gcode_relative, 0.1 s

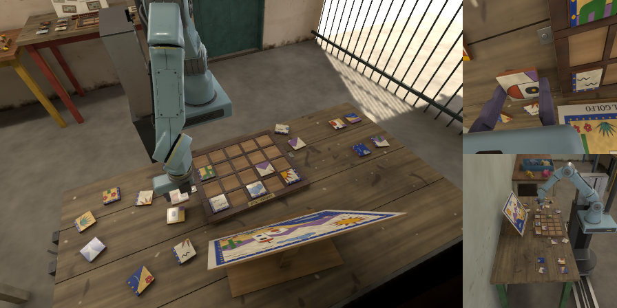R -119 -491 68, -1 1 -100, 100 -4 -1, 51. Base. Camera -113 -899 656, 22 63 -75, 93 -37 -4

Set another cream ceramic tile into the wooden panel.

G91 G1 X14.5 Y3.8 Z-0.3 A0.0 B0.1 C9.1 S46.5
